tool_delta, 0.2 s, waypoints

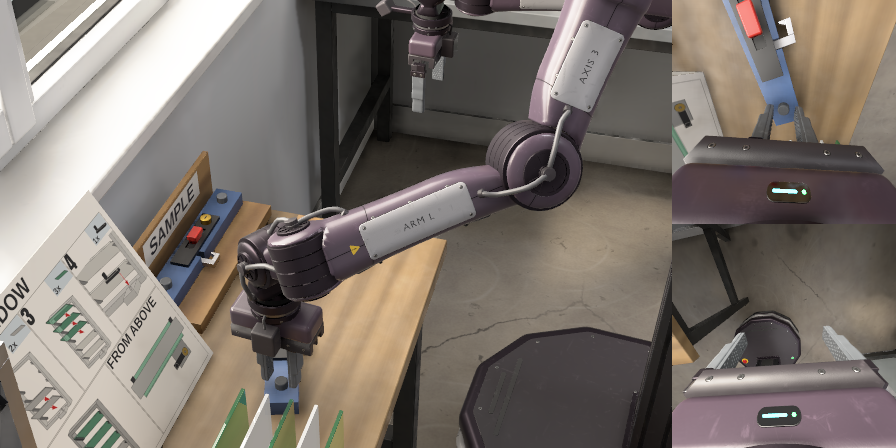R 150 916 1554, 0 100 0, 36 0 93, 110. L -91 977 922, 0 100 0, 93 0 -37, 29. Base. Camera 1027, -1 62 79, 100 2 0

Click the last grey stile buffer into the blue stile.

R500500500 L510510472500500500500 B500500500
